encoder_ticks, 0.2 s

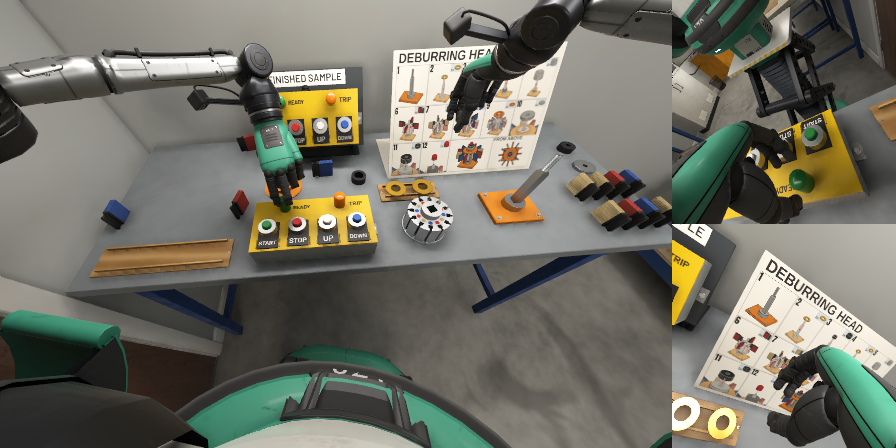R joints 113 47 -103 98 72 -65 56, 595 -168 203, 0 1 -100, 100 1 0, 25, tips 15 27 125, 24 67 126, 6 67 126, -10 40 66, -21 39 59. L joints 106 44 -110 86 133 -93 -115, 433 184 109, -2 -1 -100, 88 47 -2, 39, tips 14 -19 125, 26 -73 126, 5 -74 125, -10 -41 66, -22 -40 58. Torso joints 262. Base. Head 9 49. Camera 121 12 464, 56 10 -82, 15 -99 -2
3338,2580,877,3158,2863,1310,2687,25,15,27,125,24,67,126,6,67,126,-10,40,66,-21,39,59,3249,2548,799,3022,3558,986,738,39,14,-19,125,26,-73,126,5,-74,125,-10,-41,66,-22,-40,58,262,0,0,2048,2145,2608

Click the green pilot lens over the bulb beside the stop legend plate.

3338,2580,877,3158,2863,1310,2687,25,15,27,125,24,66,126,6,67,126,-10,40,66,-21,39,60,3241,2549,797,3024,3550,995,736,38,14,-20,125,24,-73,125,5,-73,125,-10,-41,66,-22,-39,59,262,0,0,2048,2145,2607
